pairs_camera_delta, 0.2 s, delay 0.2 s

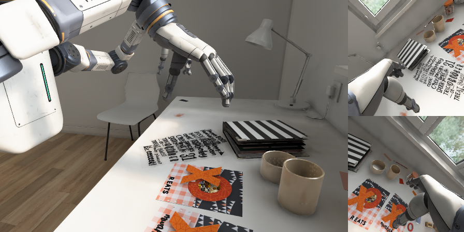R 42 -38 427, 3 94 34, 97 6 -24, 96, tips 15 -12 123, 21 106 124, 4 106 125, -13 107 122, -28 104 102. L 2 -168 818, 3 94 34, -97 -6 24, 91, tips 15 12 123, 19 -106 124, 4 -83 122, -13 -89 122, -28 -97 106. Camera 1132, -3 -94 -34

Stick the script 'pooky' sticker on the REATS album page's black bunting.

L: grip=-20 index index_x=-3 index_y=+0 index_z=+0 middle middle_x=+2 middle_y=+40 middle_z=-43 ring ring_x=+3 ring_y=+50 ring_z=-52 little little_x=+6 little_y=+59 little_z=-44
